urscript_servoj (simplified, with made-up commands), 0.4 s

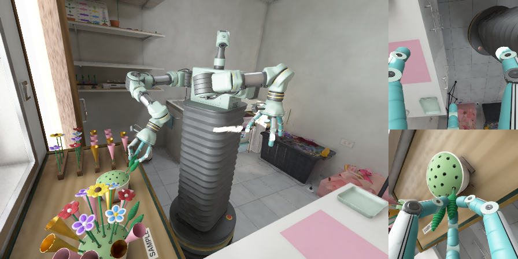R joints 89 16 -115 102 -160 88 87, 583 -57 152, 59 -7 -80, -78 18 -59, 15, tips 0 -17 146, 13 7 146, -13 7 146. L joints 94 -11 72 139 30 124 97, 254 402 325, 0 0 -100, 0 -100 0, 142, tips 0 82 147, 71 -41 147, -71 -41 147. Torso joints 451. Base. Camera 1004 574 591, -75 -55 -36, -61 79 8
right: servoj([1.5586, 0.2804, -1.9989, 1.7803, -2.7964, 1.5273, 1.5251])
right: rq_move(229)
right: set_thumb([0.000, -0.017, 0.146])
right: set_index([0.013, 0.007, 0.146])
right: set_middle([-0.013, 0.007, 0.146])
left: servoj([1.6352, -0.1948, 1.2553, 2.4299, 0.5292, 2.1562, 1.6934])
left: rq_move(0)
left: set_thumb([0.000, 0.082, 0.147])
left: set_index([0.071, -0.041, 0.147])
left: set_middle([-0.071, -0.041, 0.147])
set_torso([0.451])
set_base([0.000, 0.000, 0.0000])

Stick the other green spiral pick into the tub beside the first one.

right: servoj([1.5323, 0.2766, -1.9970, 1.7316, -2.7952, 1.4947, 1.5124])
right: rq_move(255)
right: set_thumb([0.000, -0.007, 0.141])
right: set_index([0.002, -0.001, 0.140])
right: set_middle([-0.003, 0.000, 0.140])
left: servoj([1.6308, -0.2002, 1.2552, 2.4228, 0.5285, 2.1615, 1.7026])
set_base([0.000, 0.000, -0.0004])
